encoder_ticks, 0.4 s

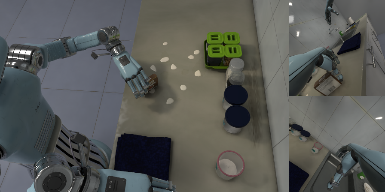R joints 75 76 -30 125 68 -93 60, 528 -189 280, 0 0 -100, 100 0 0, 108, tips 16 23 126, 25 155 127, 7 155 127, -11 156 122, -28 156 103. L joints -3 46 23 127 89 -71 -34, 408 231 63, 12 -13 -98, -62 77 -17, 50, tips 16 -56 128, 25 -122 128, 6 -123 127, -11 -123 123, -28 -125 107. Torso joints 344. Camera 599 -276 919, -15 48 -86, 99 13 -10
2896,2913,1706,3467,2817,993,2733,108,16,23,126,25,155,127,7,155,127,-11,156,122,-28,156,103,2016,2572,2307,3493,3060,1238,1664,50,16,-56,128,25,-122,128,6,-123,127,-11,-123,123,-28,-125,107,344

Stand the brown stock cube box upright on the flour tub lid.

2894,2912,1705,3467,2815,994,2734,108,16,23,126,25,155,127,7,155,127,-11,156,122,-28,156,103,2027,2571,2306,3474,3062,1231,1653,47,16,-59,128,25,-120,128,6,-121,127,-11,-121,123,-28,-124,107,345
